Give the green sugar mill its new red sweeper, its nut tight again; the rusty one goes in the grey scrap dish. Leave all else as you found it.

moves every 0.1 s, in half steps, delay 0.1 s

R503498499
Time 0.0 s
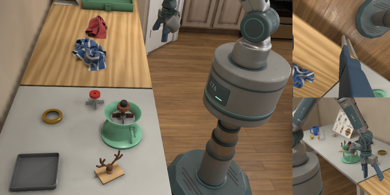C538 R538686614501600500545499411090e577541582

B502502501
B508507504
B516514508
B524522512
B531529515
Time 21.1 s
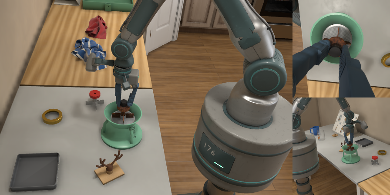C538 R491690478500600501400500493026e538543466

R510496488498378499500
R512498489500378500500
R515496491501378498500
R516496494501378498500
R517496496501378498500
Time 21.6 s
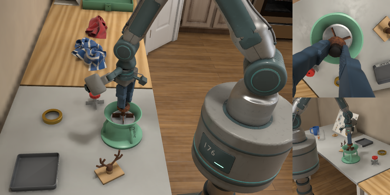C538 R493690476499600500459500409026e539542465

R517496499501378498500
R517496504501378498500
R516498505503378499500
R513498509503378499500
R512498510503378499500
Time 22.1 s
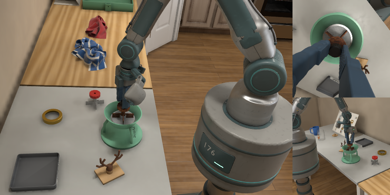C538 R496690476499600499561500420026e540541466

R509498513504378500500
R506498513504378500500
R503498514504378500500
R501496513503378502500
R497496512503378502500
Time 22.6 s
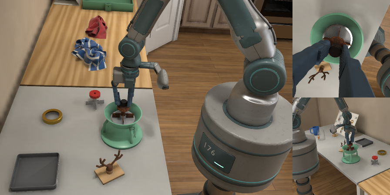C538 R498690479501600499599499515026e541541468

R496496509503386502500
R496498507501404503500
R497498505501434503500
R499498502501468503500
hold
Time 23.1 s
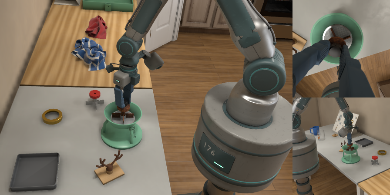C538 R496690481501600500551500586026e540542469

R503498499
hold
R503498499499500502514
hold
hold
hold
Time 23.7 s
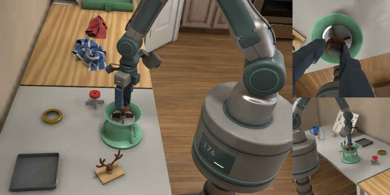C538 R496690482500600500547500588041e540542469

R503496499500506500500
R509496501500530500500
R514496500500560500500
R518498495500590500500
R514498490500610500500
